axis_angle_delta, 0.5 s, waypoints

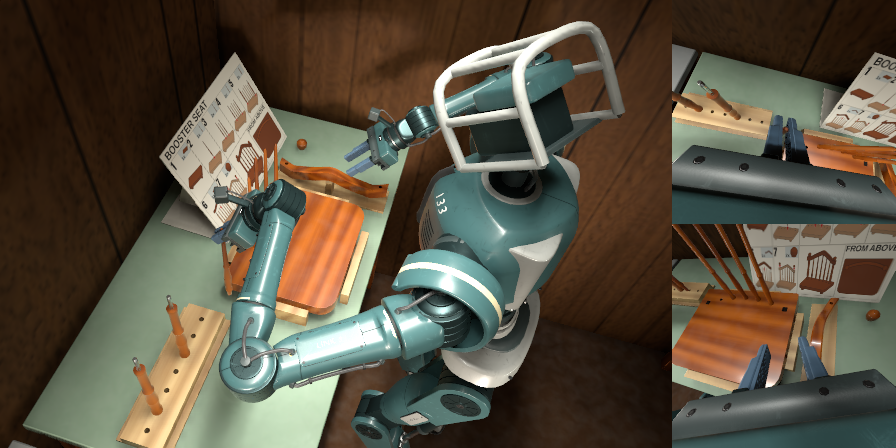R 404 -238 181, 63 40 -67, 53 -85 0, 40. L 504 184 313, 63 12 -76, 19 -98 0, 6. Base. Camera 35 763 1302, 22 -57 -79, -89 -44 7

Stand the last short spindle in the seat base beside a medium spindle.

right position: 0.0 0.0 0.0; rotation: 0.31 -0.38 0.87 0.8
left position: 1.5 -11.4 -1.5; rotation: -0.26 0.63 -0.73 0.6; gripper: 0.0
base: 0.0 0.0 0.0
